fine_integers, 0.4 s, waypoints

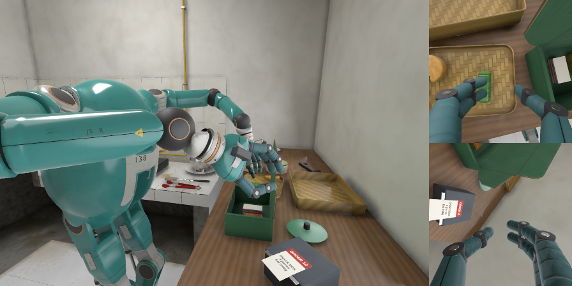R 589 -201 268, 68 56 -48, 11 57 81, 22, tips 0 -20 146, 12 19 147, -12 19 147. L 510 264 101, 30 -7 -95, -20 -98 1, 45, tips 0 32 145, 12 -31 146, -12 -31 147. Base. Camera 596 -640 436, -28 93 -22, 96 29 0
58931,-20058,26815,5635,22118,10872,2184,0,-2023,14595,1151,1870,14694,-1152,1871,14694,51038,26397,10118,30528,-3034,4743,4530,0,3185,14505,1152,-3056,14649,-1151,-3053,14665,0,0,0

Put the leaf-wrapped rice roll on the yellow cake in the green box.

58971,-20061,26886,5658,22023,10848,2097,0,-2019,14600,1152,1906,14705,-1151,1906,14705,50888,30576,9525,30342,-3887,4699,4556,0,3107,14504,1152,-2991,14642,-1151,-2989,14658,-50,22,-3
